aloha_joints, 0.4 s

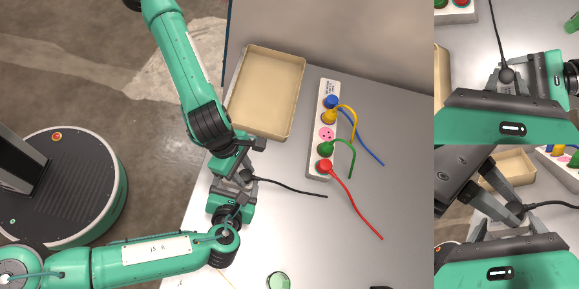R joints 71 10 -83 35 -36 61 -90, 788 22 21, 2 90 -44, 100 -3 -2, 86. L joints 84 14 -95 67 -115 58 -136, 805 20 54, 50 -14 -86, -29 -96 -1, 34. Torso joints 623. Camera 764 -237 779, -6 41 -91, 97 24 4
[1.469, 0.252, -1.664, 1.172, -2.003, 1.006, -2.368, 0.31, 1.236, 0.176, -1.443, 0.609, -0.637, 1.057, -1.578, 0.78, 0.623]

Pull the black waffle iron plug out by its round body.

[1.503, 0.266, -1.649, 1.204, -1.988, 1.027, -2.370, 0.00, 1.228, 0.153, -1.451, 0.559, -0.642, 1.077, -1.579, 0.69, 0.623]
